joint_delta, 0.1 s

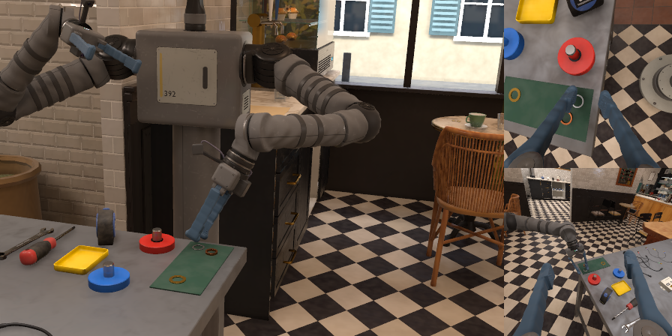R joints 51 47 -15 144 -124 81 -18, 422 -80 1252, 52 81 -29, 85 -44 29, 124. L joints 63 50 -68 100 -119 77 -74, 586 176 909, 23 -44 -87, -96 5 -28, 40. Camera 1720 502 1399, -94 -18 -28, -19 98 3

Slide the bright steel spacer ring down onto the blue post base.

L482503498505495483506500
